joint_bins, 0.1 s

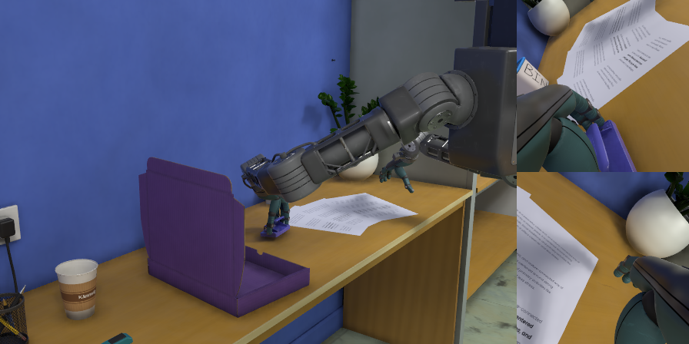R joints 31 18 -26 79 5 -71 24, 660 -250 803, -2 -16 -99, 100 -8 0, 96, tips 16 -36 106, 21 129 107, 4 130 108, -13 131 104. L joints 39 49 -50 77 88 -54 -50, 579 296 782, 1 0 -100, -53 85 0, 88, tips 15 5 125, 21 -98 126, 4 -98 125, -13 -94 122. Torso joints 339. Base. Camera -901 1185 1374, 85 -47 -24, -49 -87 -1

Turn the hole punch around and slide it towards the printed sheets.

128 128 128 128 128 128 128 254 128 128 128 128 128 128 128 128 128 128 128 128 130 125 128 124 133 119 112 194 128 128 128 128 128 128 128 128 128 128 128 128 128 128 128 128
